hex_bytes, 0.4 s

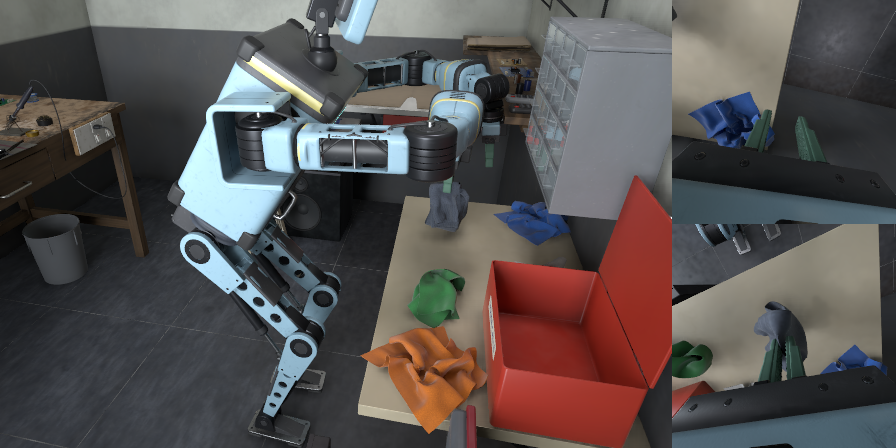R 287 528 1144, 0 100 1, 36 -1 93, 8. L 448 536 1346, 11 99 -2, 23 0 97, 35. Base. Camera 672, 0 49 87, 100 0 0

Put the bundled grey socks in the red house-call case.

7D377B6B67F57E7964F5D800800800800800800AF6800800800
